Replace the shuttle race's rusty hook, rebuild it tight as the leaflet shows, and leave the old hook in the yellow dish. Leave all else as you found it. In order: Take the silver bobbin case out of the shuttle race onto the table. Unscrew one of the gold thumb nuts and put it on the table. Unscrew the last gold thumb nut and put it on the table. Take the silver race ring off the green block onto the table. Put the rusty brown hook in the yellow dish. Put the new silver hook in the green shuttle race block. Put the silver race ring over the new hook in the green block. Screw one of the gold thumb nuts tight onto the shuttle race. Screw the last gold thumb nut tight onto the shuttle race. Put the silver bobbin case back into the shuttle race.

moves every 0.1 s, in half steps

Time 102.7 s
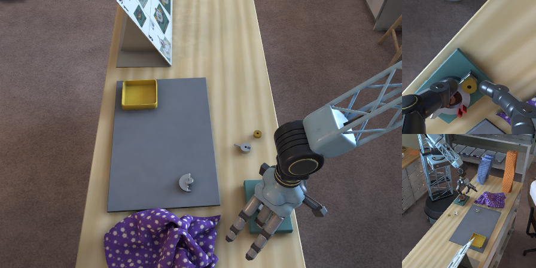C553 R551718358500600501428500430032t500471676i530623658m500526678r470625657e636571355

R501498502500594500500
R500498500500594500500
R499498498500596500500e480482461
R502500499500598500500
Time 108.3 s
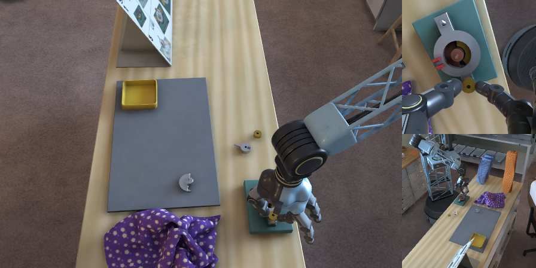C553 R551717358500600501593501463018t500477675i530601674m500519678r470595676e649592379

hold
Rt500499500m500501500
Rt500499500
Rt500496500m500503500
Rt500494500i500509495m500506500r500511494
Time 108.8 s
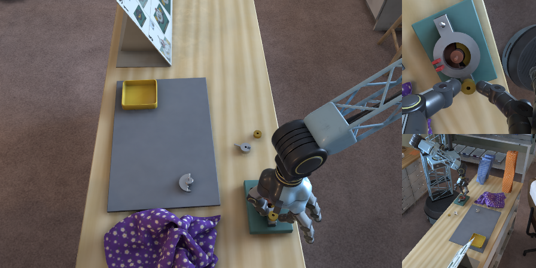C553 R551718358500600501593500462023t500475676i530601674m500521678r470595676e649592379

Rt500494500i500514491r500517491
Rt500497500i500517488r500517490
R500500500500506500500t500500501r500516489
R500500500500526500500t500501500r500514490e499492494
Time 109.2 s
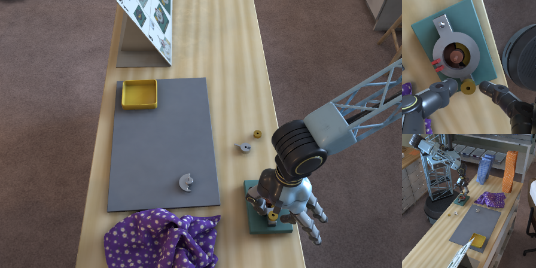C553 R551718358500600501592500460033t500470676i530614666m500527678r470613666e649592379

R499498498500550500500i500506495
R499498498500570500500r500506495
R499498498500584500500i500505496r500502498e486466471
R500500500500588500500i500505496r500502498
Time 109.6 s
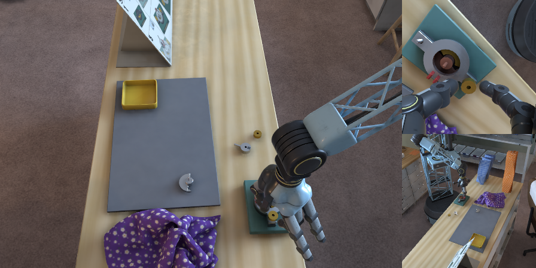C553 R551717358500600501562501421032t500471676i530616664m500527678r470621660e647586374

R500500500500588500500i500505496r500504496
R500500500500590500500i500505496e482466464
R502498499500592500500i500505495r500504496
R501500502500592500500r500503497e481470462
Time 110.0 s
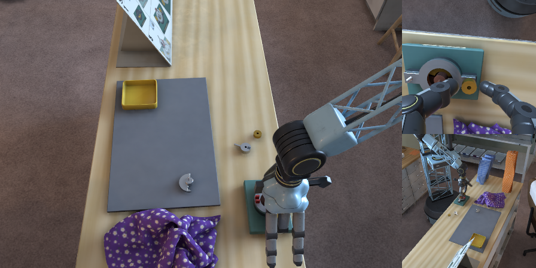C553 R551718358500600501497501400032t500471676i530621660m500527678r470621660e643578366

R500498500500592500500i500504496
R500500500500592500500
R500498500500592500500e478474462
R499498498500594500500r500503497
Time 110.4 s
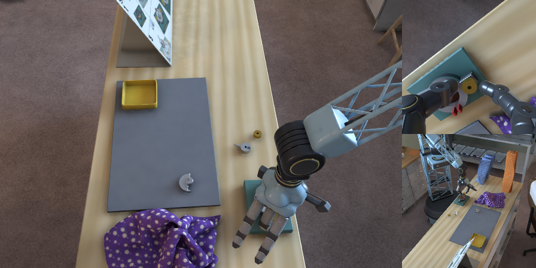C553 R551718358500600501433500426032t500471676i530621660m500527678r470621660e638572357

R500500500500596500500
R500500500500596500500i500505496
R500500500500596500500r500503497e478482462
R500498500500596500500
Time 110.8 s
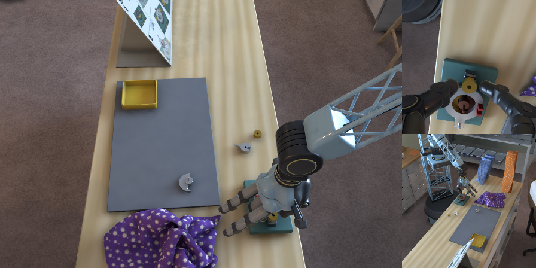C553 R551718358500600501400500490032t500471676i530624658m500527678r470620662e633567348

R501498502500596500500i500501499r500503497
R500498500500598500500r500503497
R500500500500600500500r500503497
R500500500500594500500r500503497e479490463
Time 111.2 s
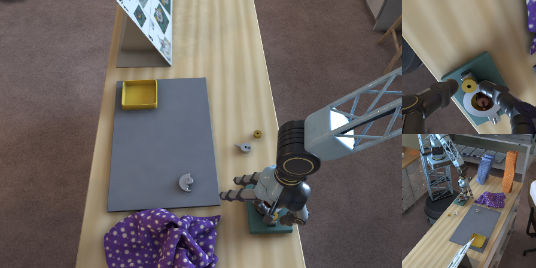C553 R551717358500600500415500553032t500471676i530625657m500527678r470618663e627563338

R500500500500576500500
R501500502500554500500
R500500500500528500500
hold
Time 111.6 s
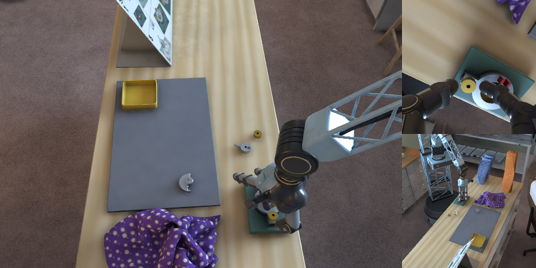C553 R551718358500600500454500589032t500471676i530625657m500527678r470616665e625562334

Rr500506495
hold
Rt500502500m500497499r500509492
R500498500t500505500m500494499
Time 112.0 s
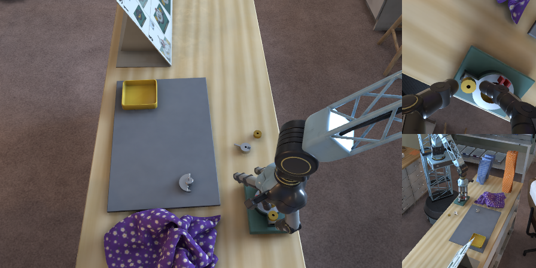C553 R551718358500600500453500589032t500471676i530625657m500526678r470618663e625562334

Rm500494500
Rt500505500
Rt500504500m500496500
Rt500499500m500495500
Rt500499500m500498500
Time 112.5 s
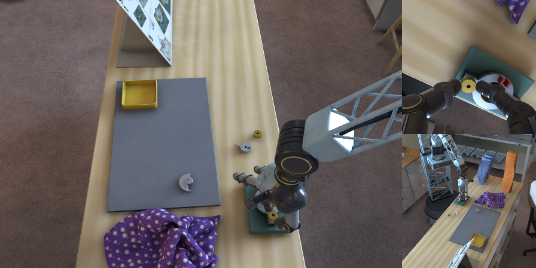C553 R551717358500600500453500588021t500476676i530625657m500520679r470620661e625562334

Rt500503499i500498501m500495498r500504497
R502500499500494500500t500508498i500495505m500490496r500500499
R502500499500474500500t500511496i500493506m500486494r500495504
R500500500500450500500i500492506r500492506
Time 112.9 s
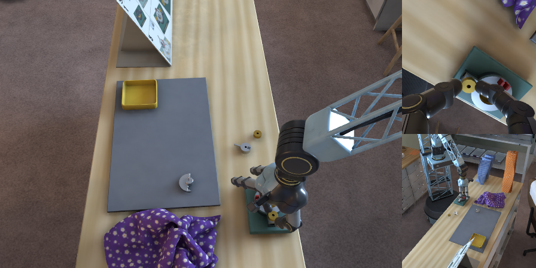C553 R551717358500600500442500581018t500477675i530620661m500519678r470619662e625563334

R500500500500424500500t500510497i500492506m500485494r500492506
R500500500500408500500t500509497i500492506r500492506e524512542
R500500500500402500500i500492505r500492505
R500500500500402500500i500492505r500492505
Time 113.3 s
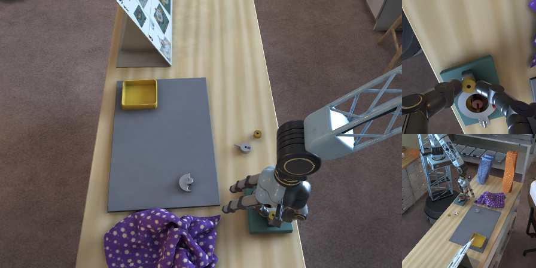C553 R551717358500600501403500525018t500478675i530610668m500519678r470609669e629565342

R502500499500402500500i500492505r500492505
R502500499500400500500i500492505r500492505e527522547
R502500499500402500500i500492505r500492504
R502500499500406500500i500493504
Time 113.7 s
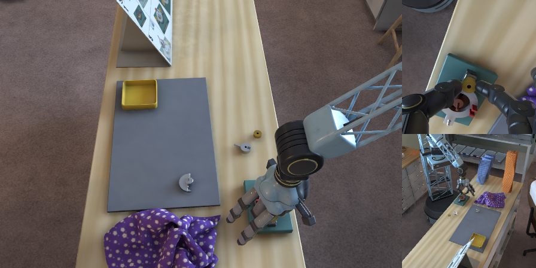C553 R551717358500600501412500452018t500478675i530601674m500519678r470600674e635569352

R502500499500406500500
R503500501499406498500r500496502e524528546
R503500501499406498500
R503500501500406500500
